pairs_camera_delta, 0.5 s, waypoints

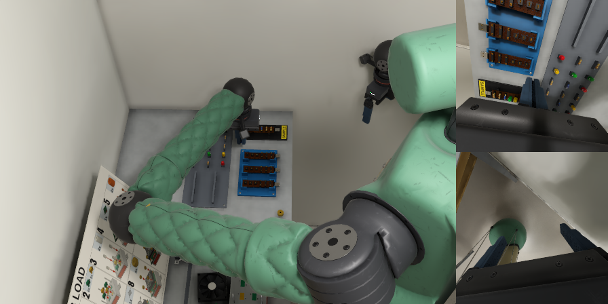R 444 -132 1780, 5 59 81, 68 -61 41, 110. L 40 -37 1817, 6 59 81, -100 -3 9, 3. Base. Camera 2359, -6 -59 -80

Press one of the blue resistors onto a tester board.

R: position x=+0 y=+0 z=+1 rotation rx=-0.1 ry=+0.0 rz=+0.0 | L: position x=+43 y=+87 z=-58 rotation rx=-0.4 ry=+0.1 rz=-0.1 grip=-1 | base forward=+0 left=+0 turn_left=+0.0
